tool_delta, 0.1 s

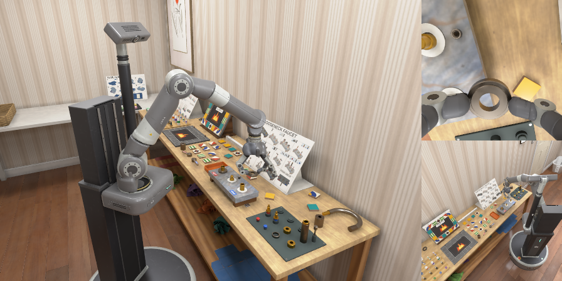R 201 698 1244, 1 100 0, 99 -1 14, 41, tips 0 -36 158, 30 100 173, 0 29 160, -30 101 173. Base. Camera 822, -1 39 92, 100 1 0

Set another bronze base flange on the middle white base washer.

R527457499501501462485t500511496i500496502m500484493r500496501 B500500500
